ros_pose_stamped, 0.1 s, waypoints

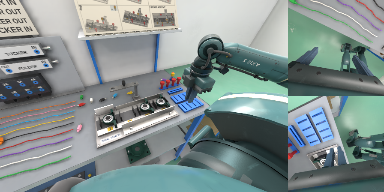R 248 -396 113, 0 0 -100, -95 32 0, 12. L 316 326 188, 0 0 -100, 0 -100 0, 110. Base. Head -35 41. Camera 98 -48 412, 61 -44 -66, -58 -81 0
right_pose: {position: {x: 0.2482, y: -0.3964, z: 0.1135}, orientation: {x: 0.584, y: -0.812, z: 0.000, w: 0.001}}
right_gripper: {position: 0.0115}
left_pose: {position: {x: 0.3156, y: 0.3262, z: 0.1876}, orientation: {x: 1.000, y: 0.000, z: -0.002, w: 0.002}}
left_gripper: {position: 0.1100}
base: {forward: 0.0000, left: 0.0000, turn_left: 0.000}
head: {pan: -0.619, tilt: 0.719}

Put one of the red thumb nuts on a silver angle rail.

right_pose: {position: {x: 0.2483, y: -0.3972, z: 0.1120}, orientation: {x: 0.582, y: -0.813, z: -0.001, w: 0.002}}
right_gripper: {position: 0.0124}
left_pose: {position: {x: 0.3149, y: 0.3255, z: 0.1888}, orientation: {x: 1.000, y: 0.000, z: 0.000, w: 0.000}}
base: {forward: -0.0062, left: -0.0375, turn_left: -0.034}
head: {pan: -0.602, tilt: 0.721}
